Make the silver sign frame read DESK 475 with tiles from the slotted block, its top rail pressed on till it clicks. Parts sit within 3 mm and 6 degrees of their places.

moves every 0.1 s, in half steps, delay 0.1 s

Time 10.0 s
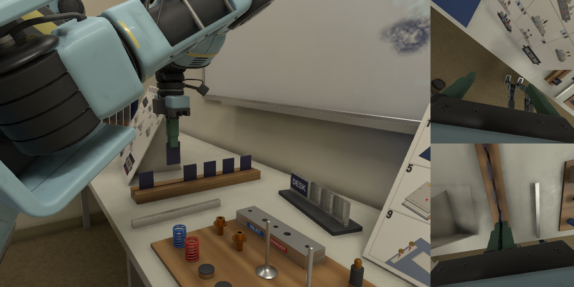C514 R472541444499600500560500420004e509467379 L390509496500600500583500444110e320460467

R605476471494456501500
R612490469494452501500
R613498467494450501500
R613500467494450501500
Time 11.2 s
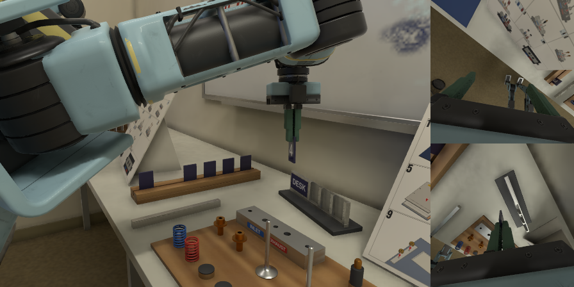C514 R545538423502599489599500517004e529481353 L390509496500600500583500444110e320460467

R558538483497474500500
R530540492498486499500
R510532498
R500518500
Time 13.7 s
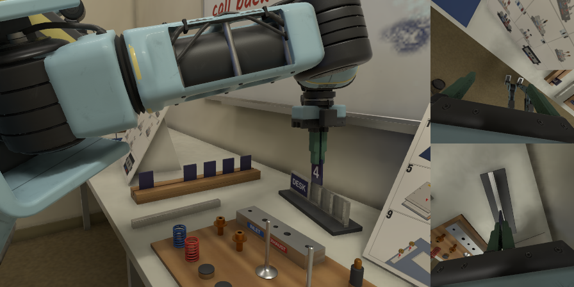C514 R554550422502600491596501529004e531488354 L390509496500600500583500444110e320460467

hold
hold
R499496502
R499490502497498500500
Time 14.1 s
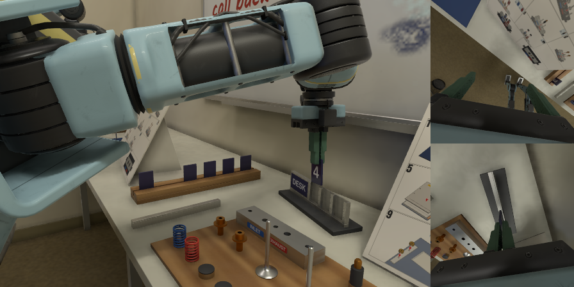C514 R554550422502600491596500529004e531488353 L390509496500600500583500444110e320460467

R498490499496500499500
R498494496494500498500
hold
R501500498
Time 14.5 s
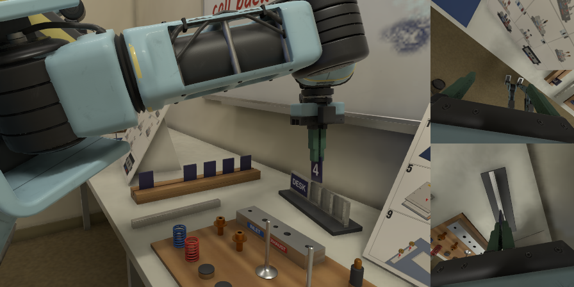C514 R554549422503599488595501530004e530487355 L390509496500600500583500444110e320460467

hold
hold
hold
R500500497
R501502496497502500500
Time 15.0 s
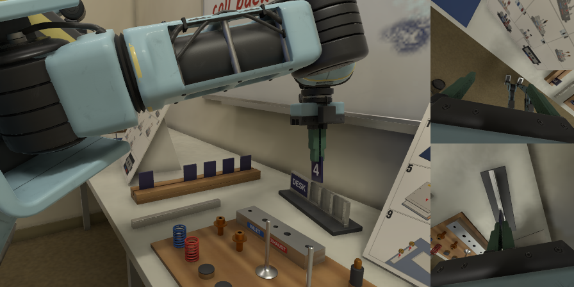C514 R554549422503599488596501530004e530487354 L390509496500600500583500444110e320460467

R503506497
R500510500
R500508500
R502504501
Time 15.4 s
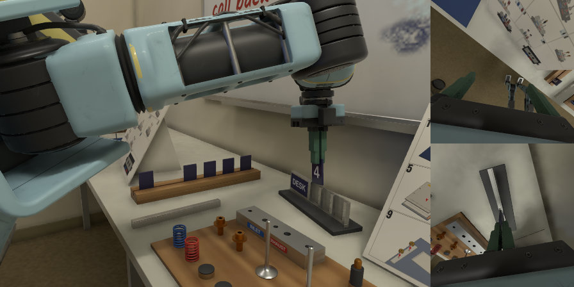C514 R554550421503599487596501529004e530488355 L390509496500600500583500444110e320460467

R501502506
R498500509502500501500
R499502504506500502500
R501506498509500502500
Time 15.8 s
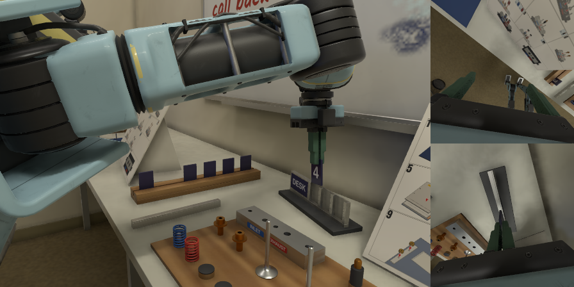C514 R554551422502599488596501529004e530488355 L390509496500600500583500444110e320460467

R501508496510500503500
R501508496510500503500
R501508496510500503500
R498510496509500502500
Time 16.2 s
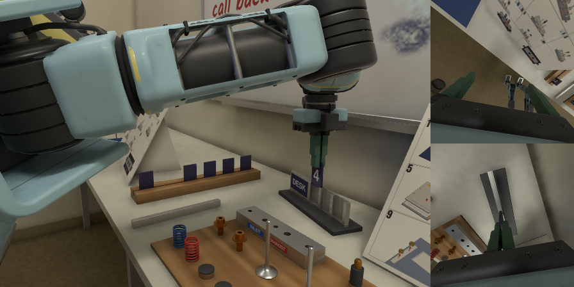C514 R554553421500600496596501529004e532489350 L390509496500600500583500444110e320460467

R500510497506500502500
R501510498
R501510498
R500512500
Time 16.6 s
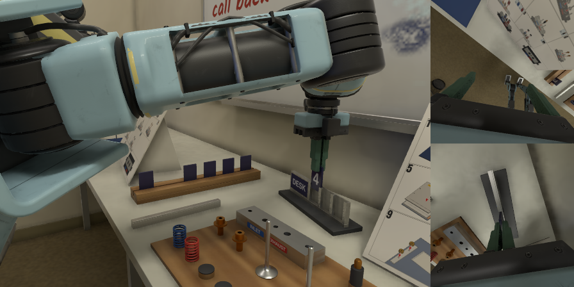C514 R554555421499600499596501529004e533491348 L390509496500600500583500444110e320460467

R500512500
R500510500
R500510500
R500510500
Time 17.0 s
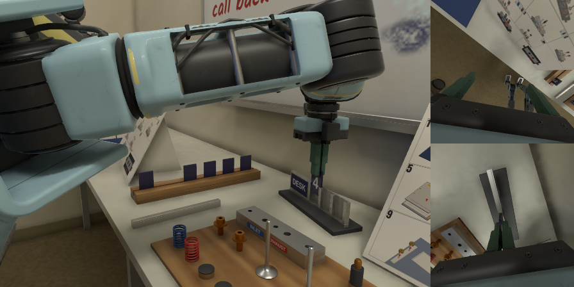C514 R554557421499600499596501529004e533492348 L390509496500600500583500444110e320460467

R500510500
R500512500
R500512500
R500510500
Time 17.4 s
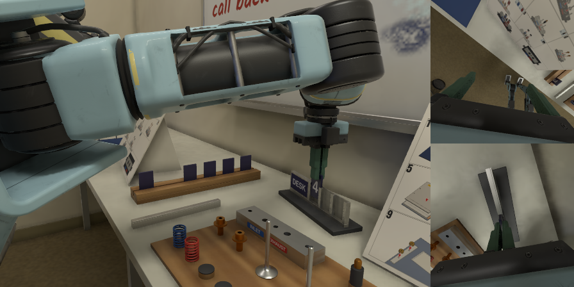C514 R554560421499600499596501529004e533493349 L390509496500600500583500444110e320460467

R498510499
R498512499
R500512500
hold
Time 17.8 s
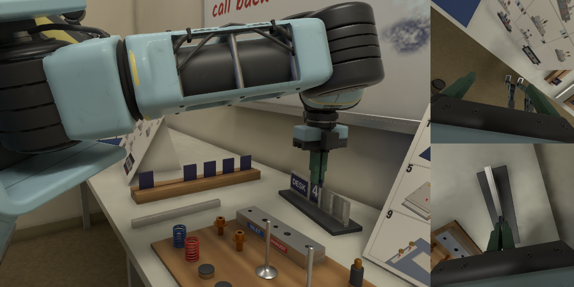C514 R554562421499600499596501529004e533494349 L390509496500600500583500444110e320460467

R500502500
hold
hold
R500500500500500500512
hold
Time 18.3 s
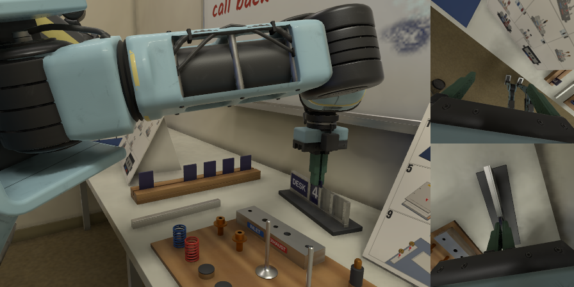C514 R554562421499600499596501529011e533494349 L390509496500600500583500444110e320460467

hold
hold
R500494500
R500478500
R495460506501504498500
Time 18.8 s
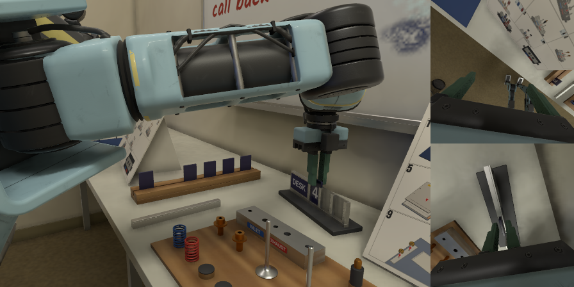C514 R554561421499600499596501529016e533493348 L390509496500600500583500444110e320460467

R482446524503516500500
R466448547504532498504e486466530
R448468574507550495500
R436490592508564496506
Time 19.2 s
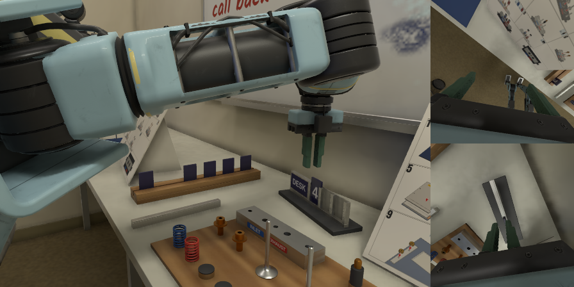C514 R549551428500600502599499511020e530487355 L390509496500600500583500444110e320460467

R430500600511570496500
R428500602511572496503
R430498600509572495500
R430498600509570495503
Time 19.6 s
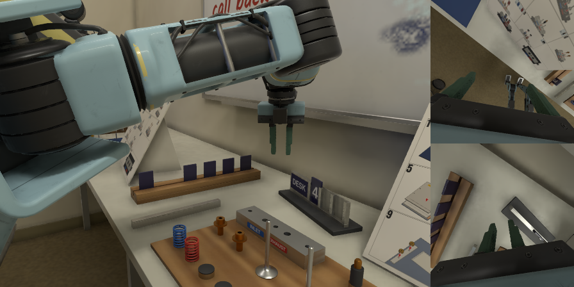C514 R534550450505600507591498459026e522486373 L390509496500600500583500444110e320460467

R432500597511568496500
R436504590511566496500
R447514573508554496500e433510571
R464524553505538497500
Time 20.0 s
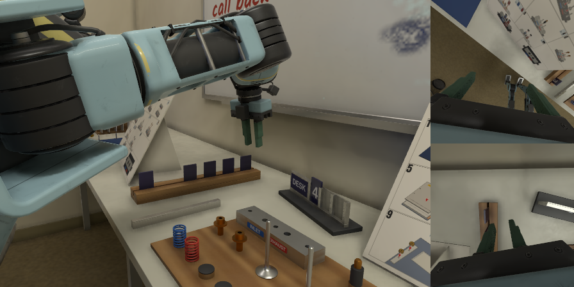C514 R519551471513599509560499420029e507488391 L390509496500600500583500444110e320460467

R481530529504520498500
R495528509
R501516498
hold
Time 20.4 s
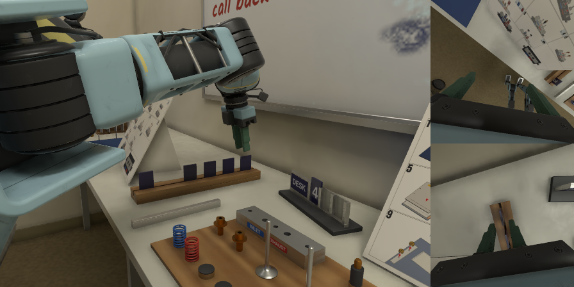C514 R516557476515599509549500413029e504491395 L391509496500600500583500444110e320460467

hold
hold
R505514504500500500492
R508528506500500500485
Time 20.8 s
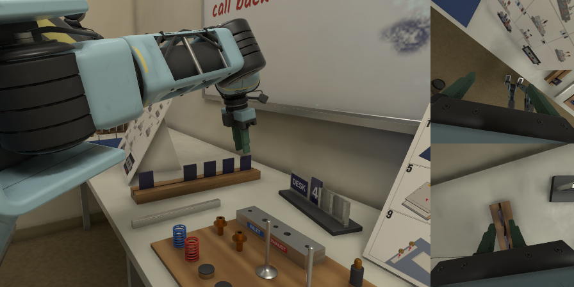C514 R516558476515599509549501413021e504492395 L390509496500600500583500444110e320460467

R506532508
R505526504
R502514501
hold
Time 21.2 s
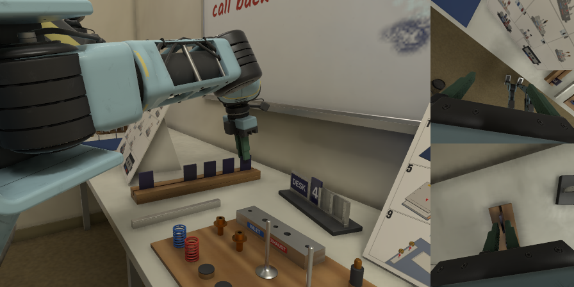C514 R517564477515599509549500413014e503496396 L390509496500600500583500444110e320460467

R500500500
R500500500500500500486
hold
hold
hold
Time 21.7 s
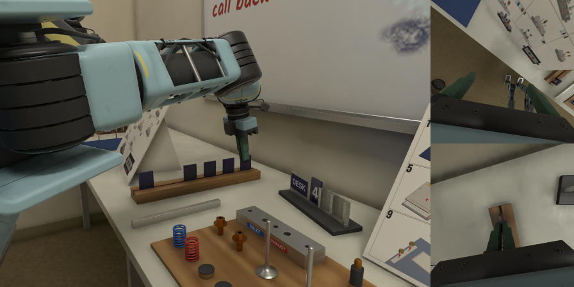C514 R517564477515599509549500413004e503496396 L390509496500600500583500444110e320460467

hold
hold
R500484500
R501462498
R504436495500498500500
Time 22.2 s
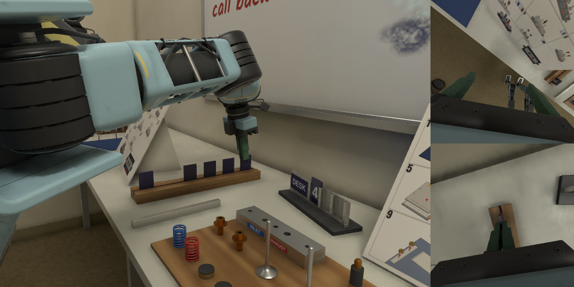C514 R517561477515599509549501413004e503494396 L390509496500600500583500444110e320460467

R506418490500494500500
R518412469499482502500
R533420444496468502500
R548446423495456503500
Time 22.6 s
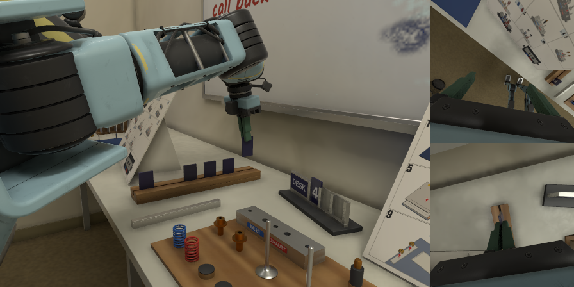C514 R520544472514599510558500419004e509483388 L390509496500600500583500444110e320460467

R556474408495446503500
R559492404495444503500e567488405
R561498402493444502500e557498407
R561500402493442502500e548506408
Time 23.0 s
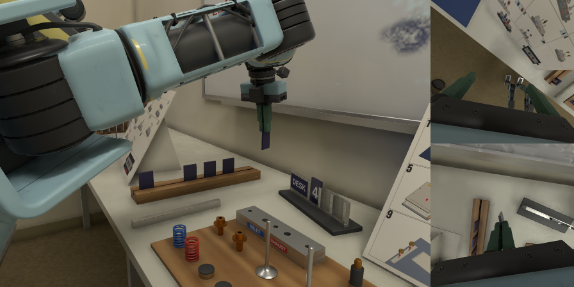C514 R533538452508599511585499448004e524480367 L391509496500600500583500444110e320460467

R561504399493442502500e542510410
R559502401493442502500e533512413
R561500402493442502500e527516418
R559500404493444502500e520514426
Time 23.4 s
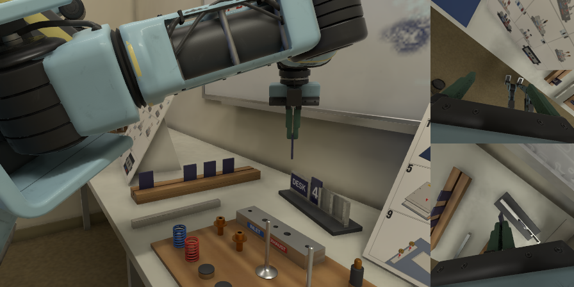C514 R546538430502600509599499490004e531483347 L390509496500600500583500444110e320460467

R557506407493446502500
R545522428496458502500
R530540452496472502500
R515542476497484500500
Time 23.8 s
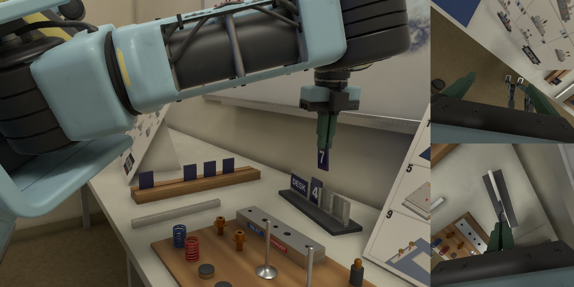C514 R556541412498600506597500525004e534487335 L390509496500600500583500444110e320460467

R505532494
R500518500
hold
hold
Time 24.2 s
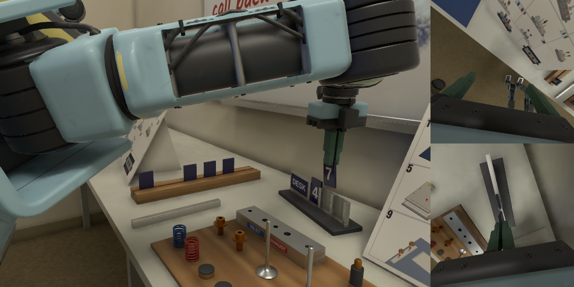C514 R558547411498600505596500529004e534489334 L390509496500600500583500444110e320460467

hold
R500502500
R500506500499500502500
R498508499
R500510500
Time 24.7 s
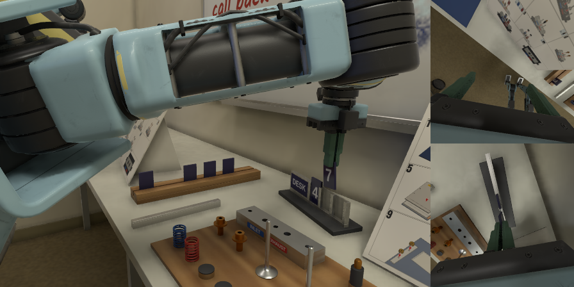C514 R557548410497600505596501529004e534490335 L390509496500600500583500444110e320460467

R500510500
R502506501
R502502504502502501500
R499500507
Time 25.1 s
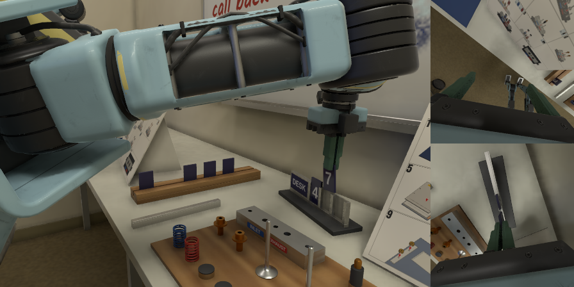C514 R558550411497600505596502529004e534490335 L390509496500600500583500444110e320460467

R499502507503500500500
R499504502507500501500
R501506496510500503500
R501510496510500503500
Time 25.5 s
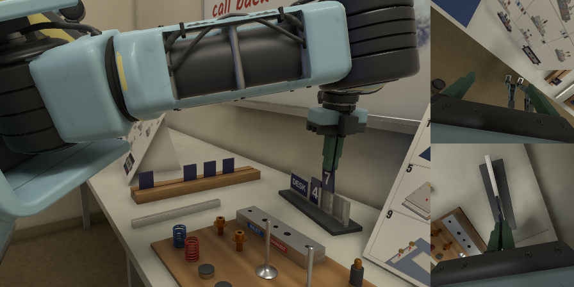C514 R558551411496599510596501529004e535491333 L390509496500600500583500444110e320460467

R501510496510500503500
R500508497509500502500
R500508497506500502500
R500510497503500503500
